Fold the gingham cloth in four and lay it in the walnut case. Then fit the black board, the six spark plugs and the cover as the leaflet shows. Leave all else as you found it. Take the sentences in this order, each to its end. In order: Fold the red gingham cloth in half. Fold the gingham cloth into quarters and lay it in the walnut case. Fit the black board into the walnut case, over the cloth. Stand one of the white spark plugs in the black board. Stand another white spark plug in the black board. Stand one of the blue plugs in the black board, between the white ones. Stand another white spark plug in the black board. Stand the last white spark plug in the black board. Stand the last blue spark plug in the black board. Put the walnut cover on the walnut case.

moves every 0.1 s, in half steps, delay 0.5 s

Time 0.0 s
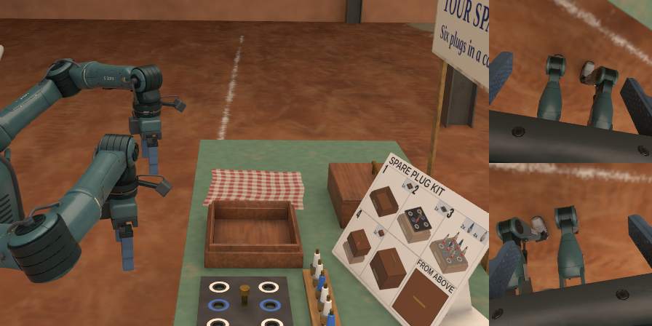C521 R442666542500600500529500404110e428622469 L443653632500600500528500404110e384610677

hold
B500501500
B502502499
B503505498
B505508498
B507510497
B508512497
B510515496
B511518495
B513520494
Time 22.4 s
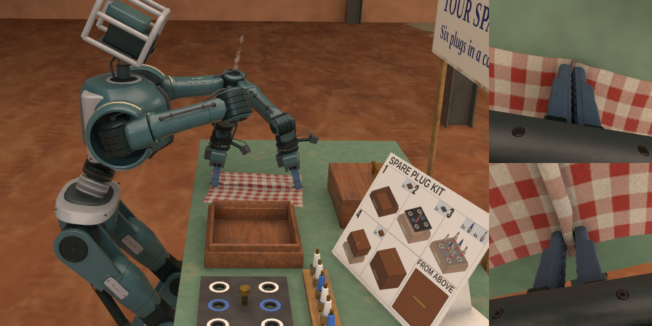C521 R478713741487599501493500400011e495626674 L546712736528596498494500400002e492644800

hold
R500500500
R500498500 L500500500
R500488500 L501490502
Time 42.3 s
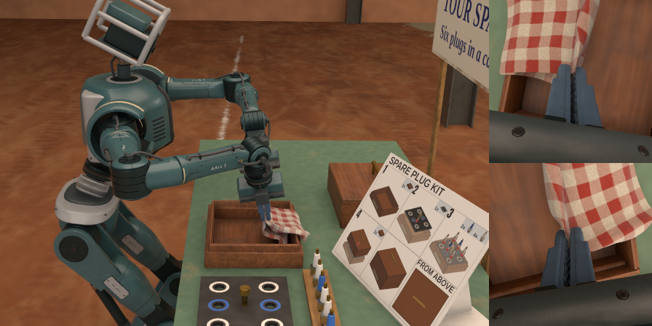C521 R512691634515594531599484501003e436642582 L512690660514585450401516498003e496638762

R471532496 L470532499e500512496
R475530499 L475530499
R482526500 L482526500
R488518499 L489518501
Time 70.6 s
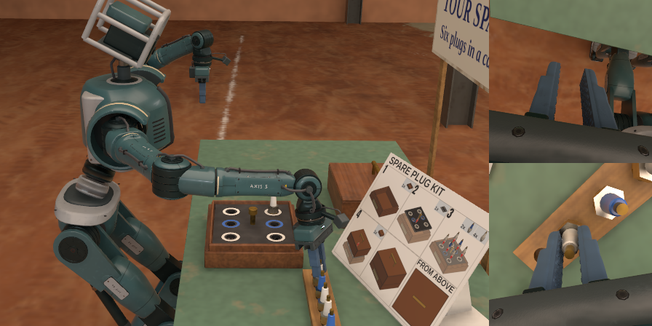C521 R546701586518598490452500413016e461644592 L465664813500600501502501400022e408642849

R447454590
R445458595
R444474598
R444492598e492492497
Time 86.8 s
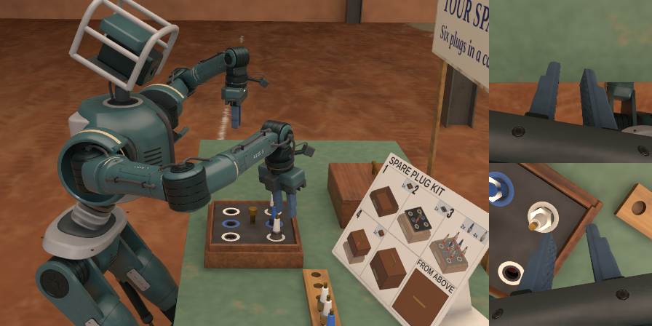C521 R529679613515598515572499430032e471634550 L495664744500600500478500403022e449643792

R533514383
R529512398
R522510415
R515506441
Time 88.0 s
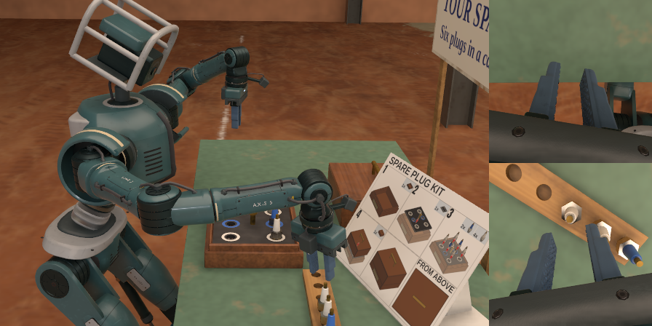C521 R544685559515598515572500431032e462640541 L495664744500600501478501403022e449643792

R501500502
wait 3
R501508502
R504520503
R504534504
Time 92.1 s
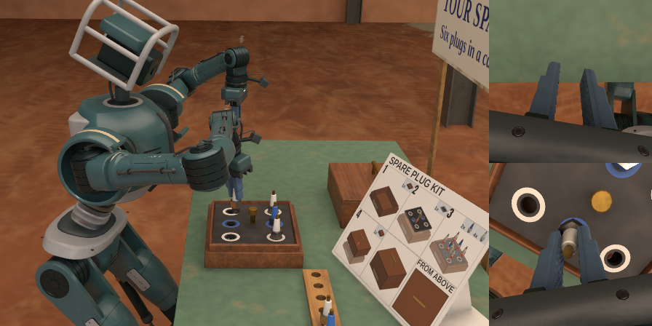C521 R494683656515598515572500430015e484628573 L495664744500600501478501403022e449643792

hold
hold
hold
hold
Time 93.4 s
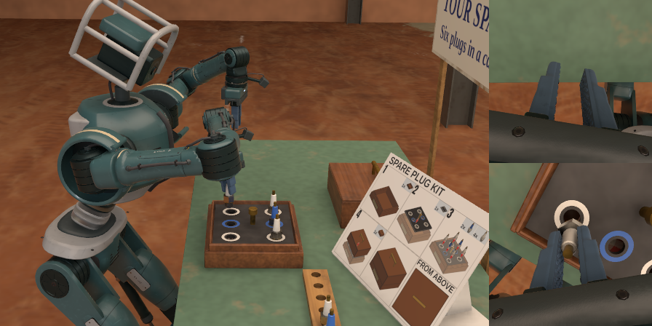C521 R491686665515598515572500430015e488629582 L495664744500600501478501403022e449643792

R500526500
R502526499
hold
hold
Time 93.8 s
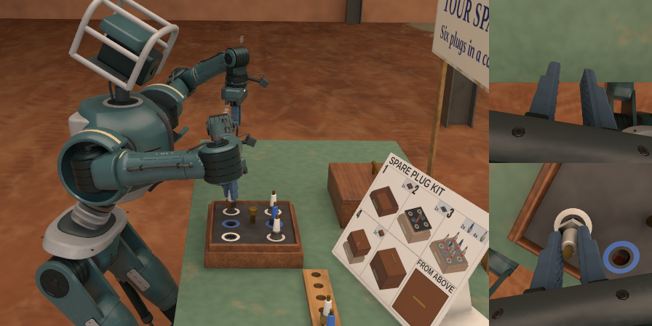C521 R493691666513598516572502430015e489632583 L495664744500600501478501403022e449643792

R500514500
hold
R500514500501500502516
R499508498
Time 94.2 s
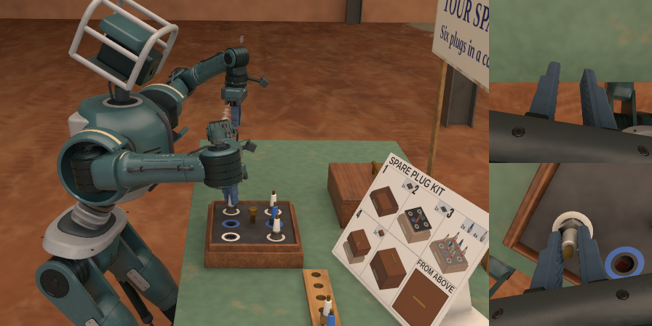C521 R493694667514598516572502430015e489634583 L495664744500600501478501403022e449643792

R500494500500500500500
hold
hold
hold
R499486498
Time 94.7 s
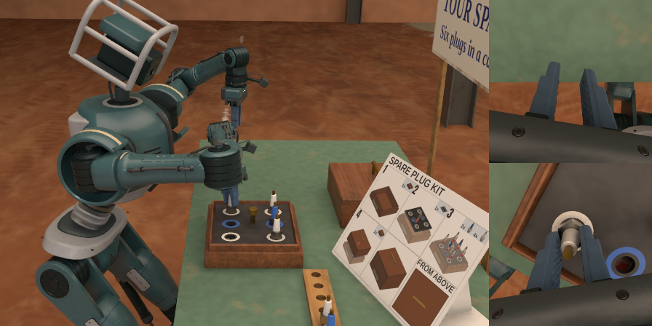C521 R493695666513598517572502430029e489635583 L495664744500600501478501403022e449643792

R498470496
R500452491e491468491
R504440480500504500500
R515444450500516500500
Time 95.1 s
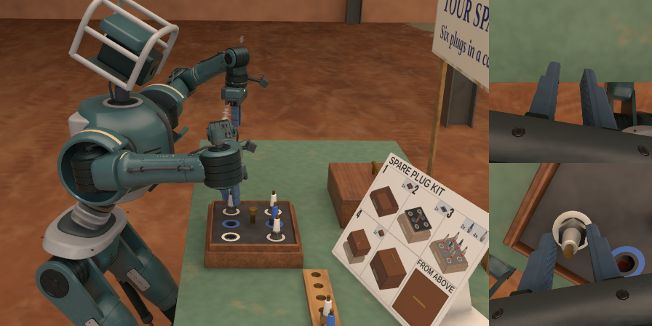C521 R493694666513598516572502430031e489634583 L495664744500600501478501403022e449643792

R528460417500526500500
R539478395500532500500
R547492385498536501500
R552502380498538501500
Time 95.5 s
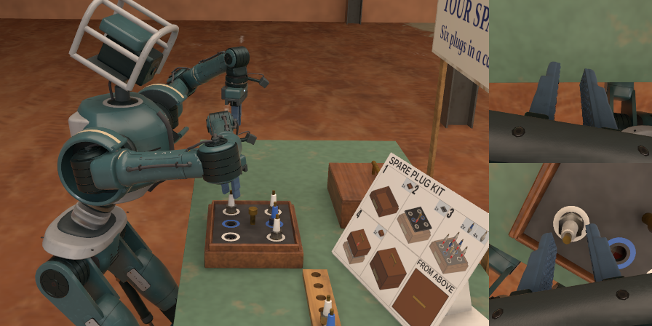C521 R493684664514598516571502429031e487628580 L495664744500600501478500403022e449643792

R556508380498538501500e444508425
R557510382497538499500
R557510382497538499500
R553510384499538498500
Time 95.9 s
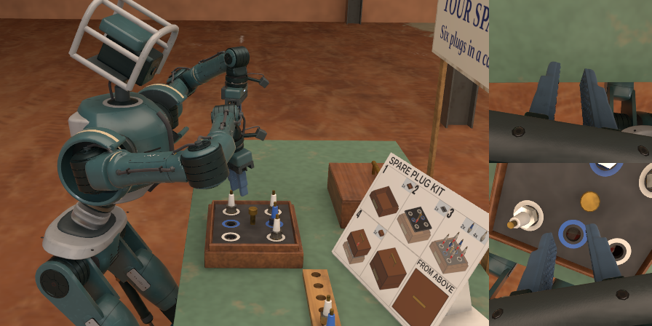C521 R501678643517598512553502415031e479627562 L495664744500600500478500403022e449643792

R553508382499538498500
R554508381498538501500
R554506381498540501500e471502479
R553506382497540499500
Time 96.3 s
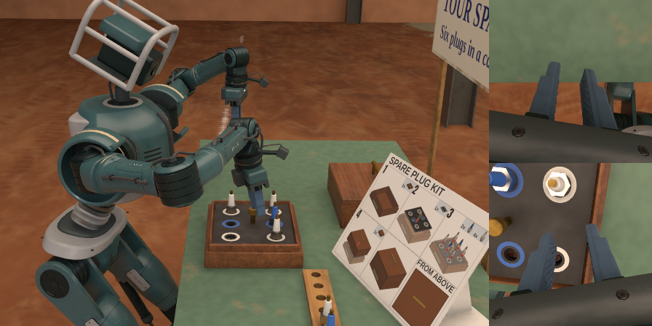C521 R515680613520598506522501403031e467630547 L495664744500600500478500403022e449643792

R553506382497538499500
R554510381498538501500
R553510386499538498500
R546510401499534498500
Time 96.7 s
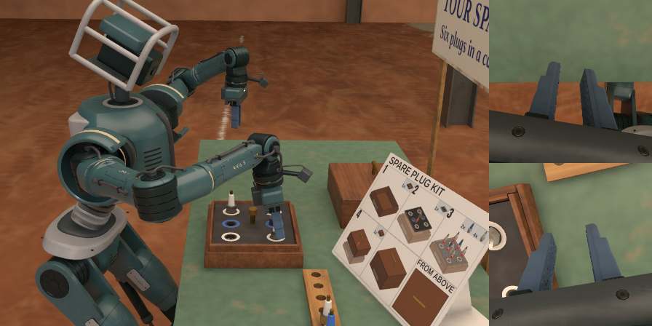C521 R525682590520598500496501400031e459633540 L495664744500600501478500403022e449643792

R540506415497528499500
R529504443497520499500
R517502467499512498500e510496506
R508500485500506500500e504494504
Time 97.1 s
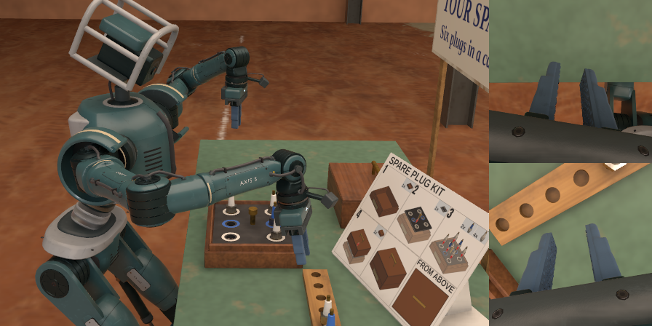C521 R537683564519598494467500405031e457635539 L495664744500600501478501403022e449643792

hold
hold
R501500502
hold
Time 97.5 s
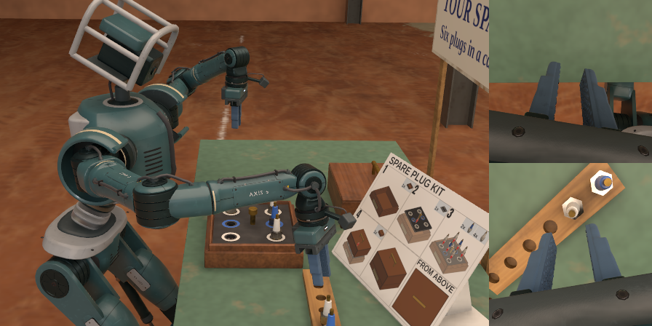C521 R544684550518598490452500412031e460636541 L495664744500600501478501403022e449643792

R503510501
R504520500499500498500
R506536499
R507548496
R509552496
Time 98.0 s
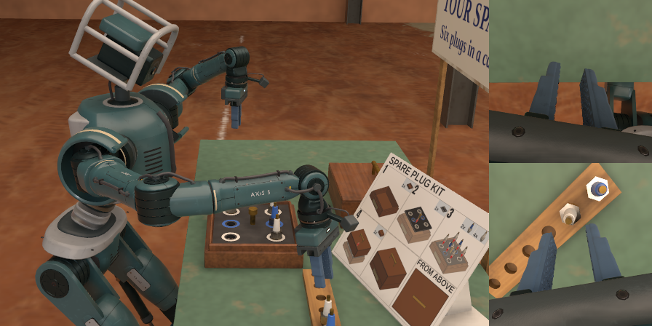C521 R544684550518598490451500413031e461635541 L495664744500600501478501403022e449643792

R509548496
R507538496
R505524497500498500469
R502514499
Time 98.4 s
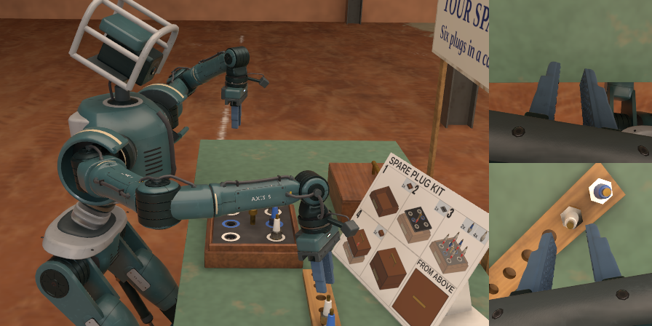C521 R545692549519598489451500413031e461639541 L495664744500600501478501403022e449643792

R502506499
hold
hold
hold
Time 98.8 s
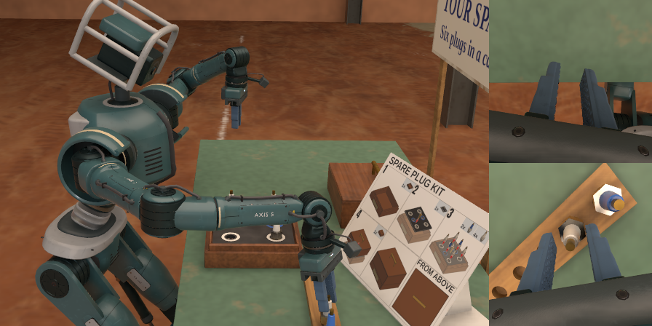C521 R547700549518598490452500412031e463643542 L495664744500600501478501403022e449643792

hold
hold
R500490500
R497476504
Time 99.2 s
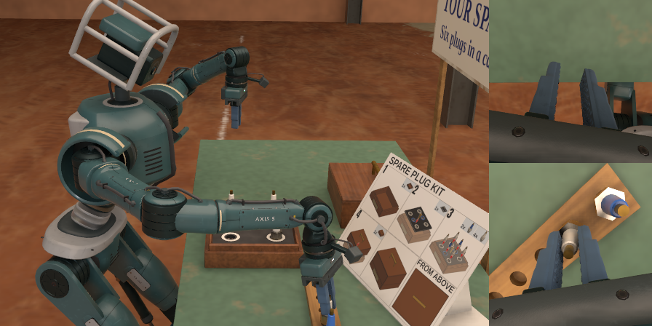C521 R547701548518598490452500412016e463643542 L495664744500600501478501403022e449643792

R488460517e488474495
R476452537500498500500
R458460564500494500500
R442472585500492500500
R432480597500492500500
R432480601501490502500
R432480601503490501500
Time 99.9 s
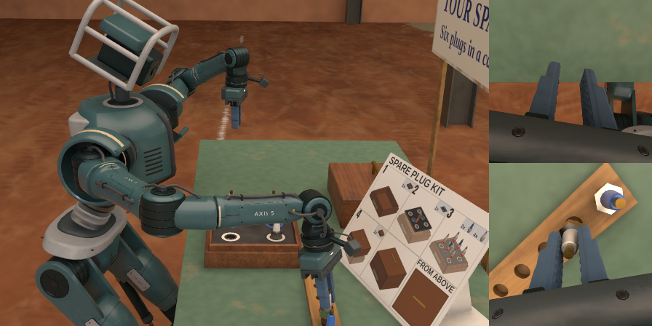C521 R544694553519598490453500412016e461639541 L495664744500600501478501403022e449643792

R432480601503492501500e502482504
R430482602501492502500e512478510
R430482605500490500500e523480520
R430484607500490500500e530482523
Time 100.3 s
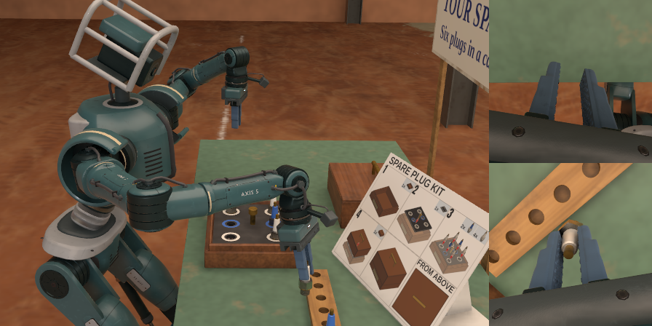C521 R532689570520598490458500409016e456636538 L495664744500600501478501403022e449643792

R431488604501490502500e539482534
R431494604501490502500e546480542
R433500603501492502500e552480550
R442508590501492502500
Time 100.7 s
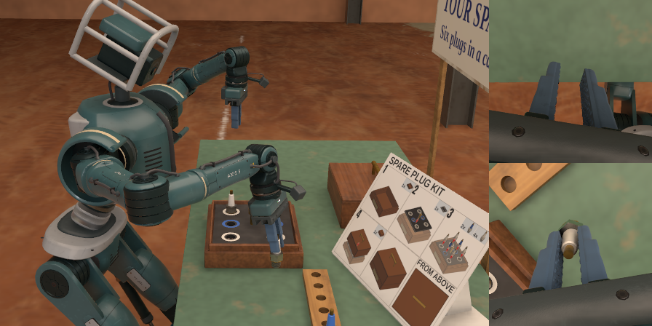C521 R517685592520598492464500407016e458632540 L495664744500600501478501403022e449642792

R452514573503492501500
R467512550
R481508530500498500500
R491504513
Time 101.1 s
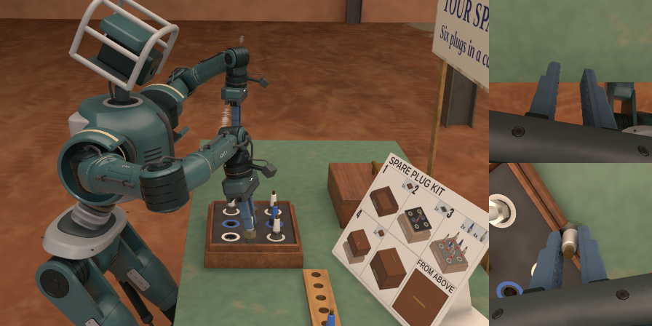C521 R500683617521598493471500404016e468628549 L495664744500600501478501403022e449643792

R497502504
hold
hold
R507508496503500501500
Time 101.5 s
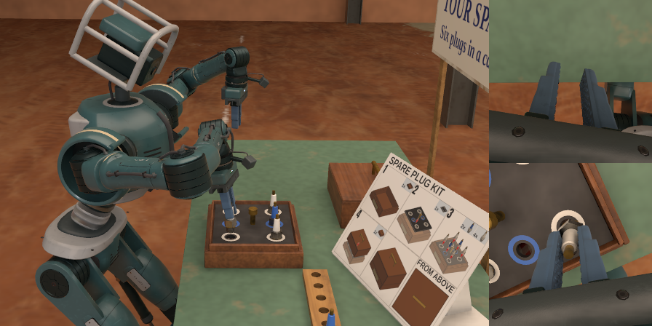C521 R492685628521598495475500403016e475627557 L495664744500600501478501403022e449643792

R512516496
R512522496
R507524496502500499500
R504526498
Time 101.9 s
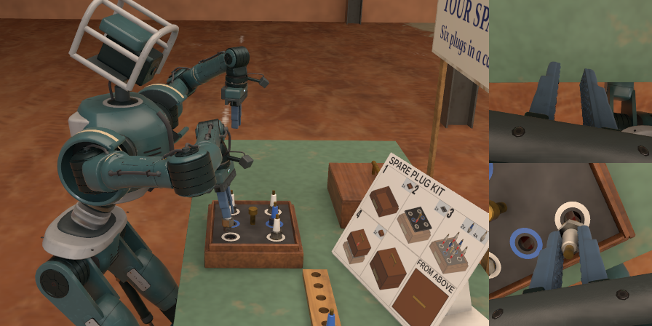C521 R492685629521598495475500403016e475627558 L495664744500600501478501403022e449643792

R500526500
R500526500
R500524500
R500516500
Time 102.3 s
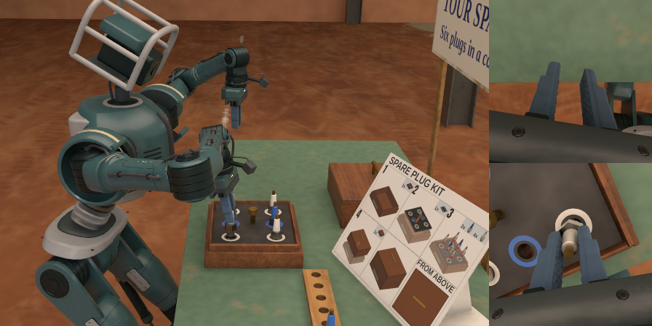C521 R494690629520598496475501403016e475630556 L495664744500600501478500403022e449643792

hold
hold
R500508500499500503515
R500502500
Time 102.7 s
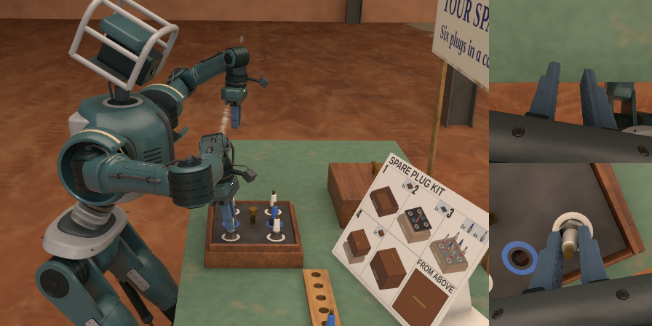C521 R494694629521598497475502403016e475633556 L495664744500600501478501403022e449643792

R501496502
hold
R500498500
hold
hold
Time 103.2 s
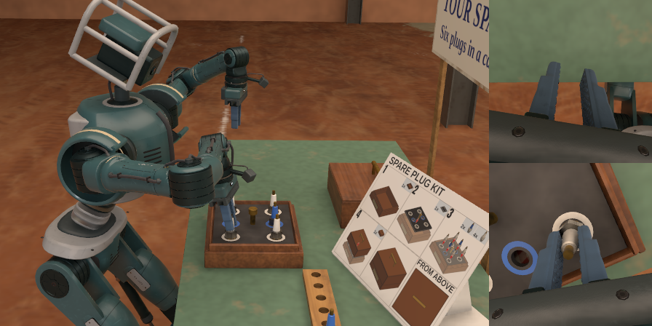C521 R494694629520598496475501403025e476633556 L495664744500600501478501403022e449643792

hold
R500488500
R498472501
R497452499e491470496
R502440490500498500500e482462491
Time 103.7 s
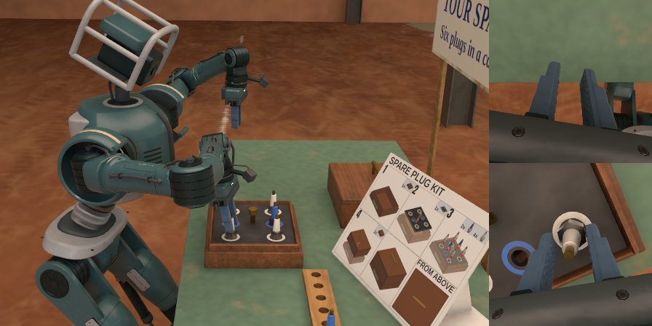C521 R494694629520598496475501403031e476633556 L495664744500600501478501403022e449643792

R522446464500496500500
R545462437500494500500
R556484411500492500500
R560500396500492500500
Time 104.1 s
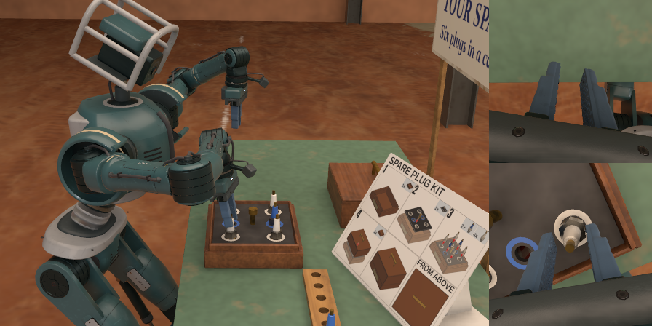C521 R493688629520598496475501403031e475629556 L495664744500600501478501403022e449643792

R559508390500492500500
R556512389497490499500
R556512389497490499500
R558512388500490500500e461514475
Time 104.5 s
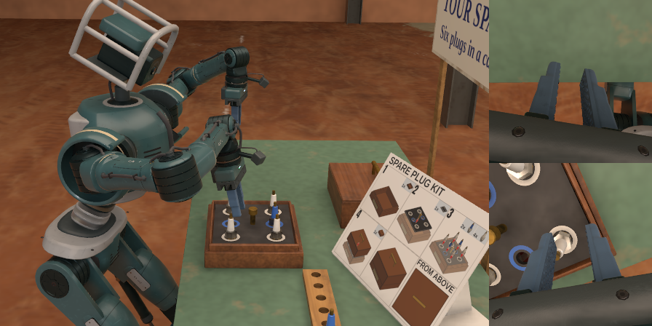C521 R502679616520598497480502402031e465628547 L495664744500600501478500403022e449643792

R559510390499490498500e471510483
R559508390497492499500e484510490
R559508390497492499500e494508496
R558508393499490498500
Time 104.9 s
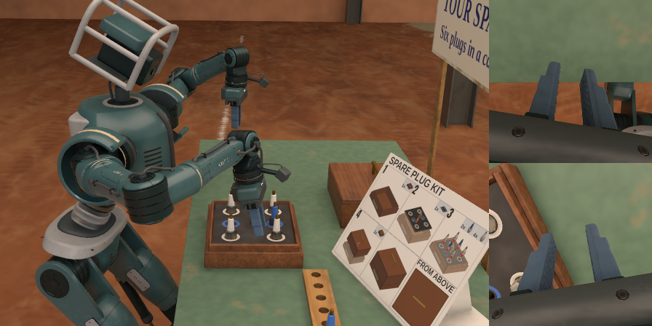C521 R514681592520598498486501401031e453634537 L495664744500600500478500403022e449643792

R558508393499490498500
R557508395499490498500
R551506410497492499500
R543504425497494499500
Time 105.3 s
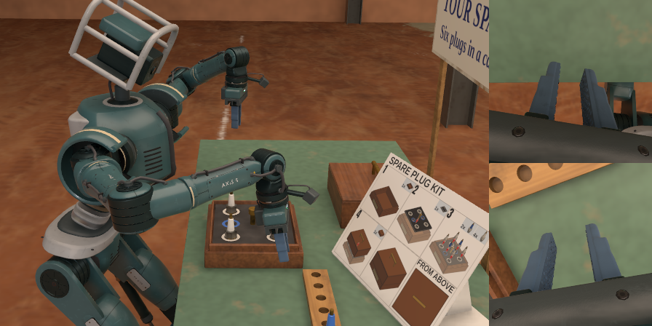C521 R527683567520598500493501400031e449636534 L495664744500600501478501403022e449643792

R530502449499496498500
R521502471499496498500
R512500489
hold
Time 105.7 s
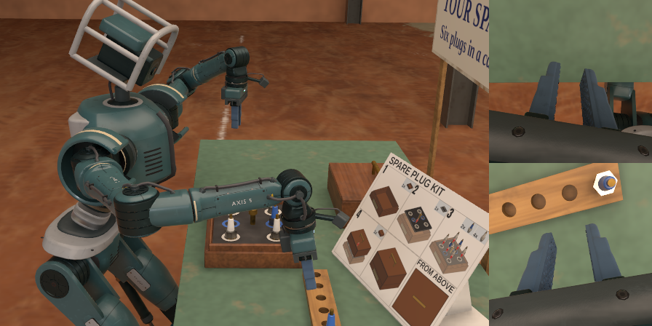C521 R539685544521598501500501400031e453638536 L495664744500600501478501403022e449643792

hold
hold
hold
hold
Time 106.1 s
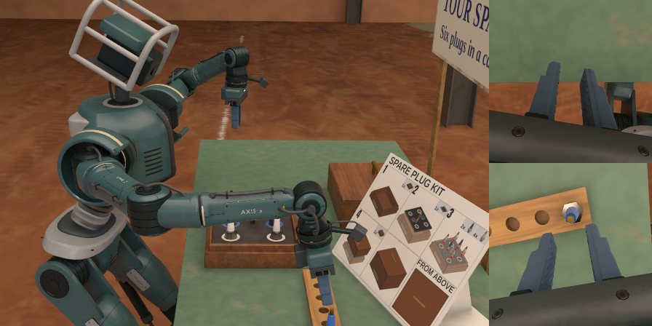C521 R544685536521598501502500400031e458639539 L495664744500600501478501403022e449643792

R500508500
R503518501
R507534501
R509544500501502502500e510510506
R509548500
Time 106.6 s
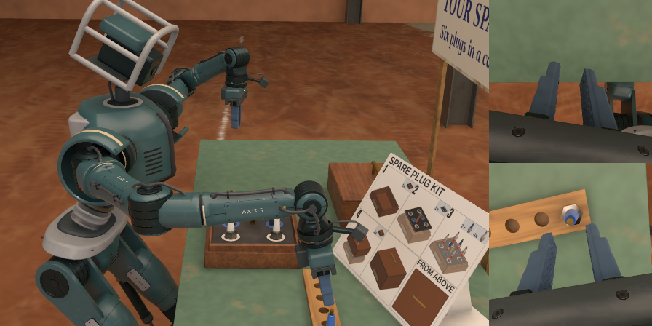C521 R544685536521598501502500400031e458639539 L495664744500600501478501403022e449643792

R509546500
R507538501
R506524499499500498469
R503512501
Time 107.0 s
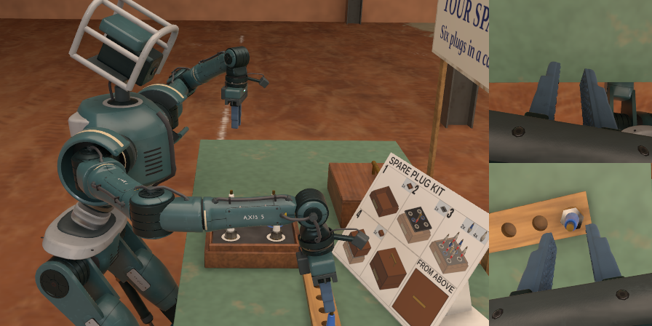C521 R545693536521598501501501400031e459641539 L495664744500600501478501403022e449643792

R501506502
hold
hold
hold
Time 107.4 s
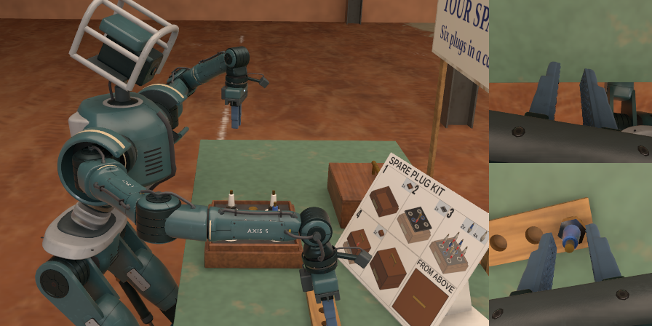C521 R547700536521598501502500400030e460645540 L495664744500600501478501403022e449643792

hold
R500490500
R499476503
R493460517500498500500
R481454539
R466460566500496500500
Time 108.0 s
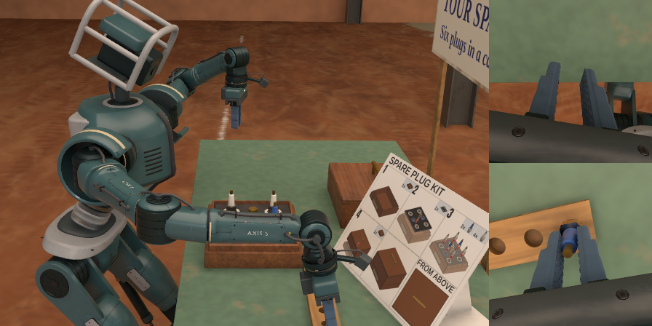C521 R547701536521598501501500400015e460645540 L495664744500600501478501403022e449643792

R455468592500494500500e470482481
R450474606501492502500e476478488
R447476609501492502500
R448478611501492502500
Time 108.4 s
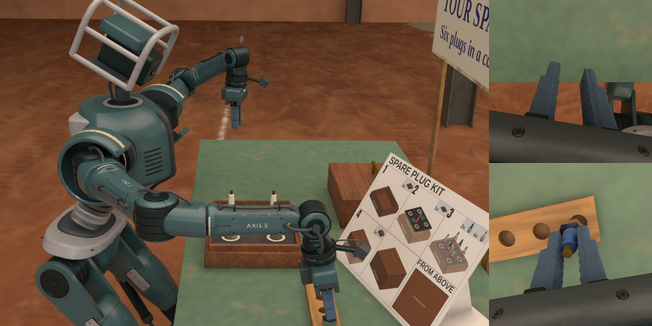C521 R544692542521598501503500400015e458642539 L495664744500600501478501403022e449643792

R451480612501492502500
R454484613501492502500
R455486615500492500500
R456488616500492500500e530480521
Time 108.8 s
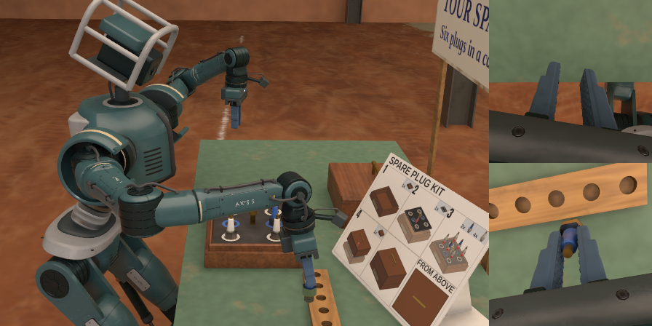C521 R534688563521598501508500400015e452638536 L495664744500600501478500403022e449643792

R456488616503492501500
R455490615501492502500
R455494615501492502500
R452496614500494500500
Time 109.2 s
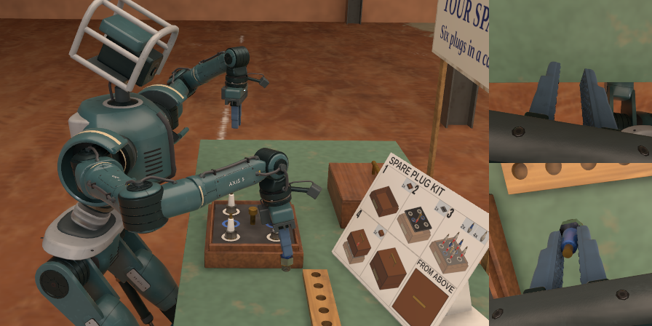C521 R523684587521598502514499401015e455636538 L495664744500600501478501403022e449643792

R447498612500494500500
R439500607502492499500e550482560
R436506599503492501500e546480564
R438512582501492502500
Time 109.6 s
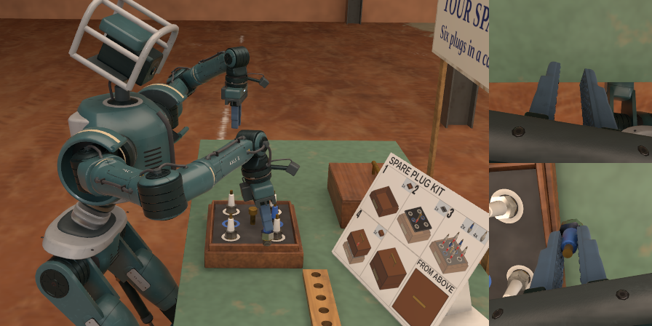C521 R513682613520598504519500402015e465632546 L495664744500600501478501403022e449643792

R445514564500494500500
R459510543
R474508524
R489504510501498502500
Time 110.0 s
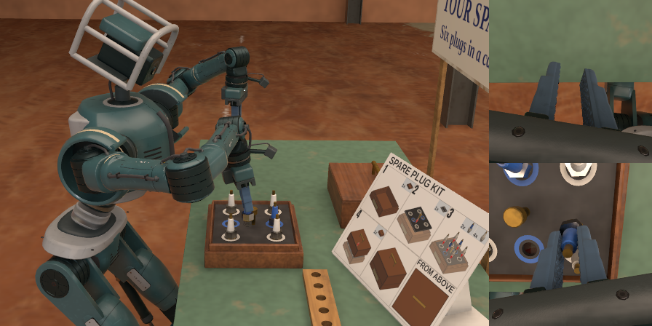C521 R500682636520598505525500403015e477628559 L495664744500600501478501403022e449643792

hold
hold
R508506503502500499500
R513514504504500498500
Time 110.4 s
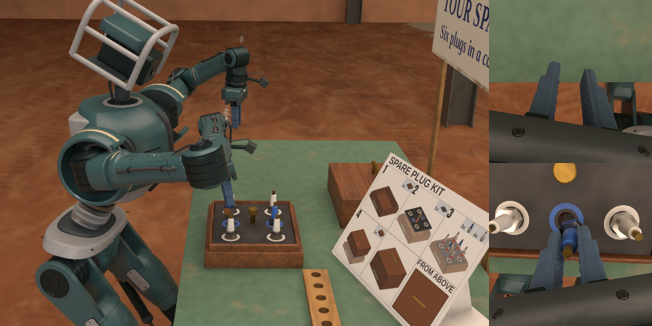C521 R491685646520598505527500404015e482627568 L495664744500600501478501403022e449643792

R513522504504500498500
R508526503504500498500
R503526501
R500526500
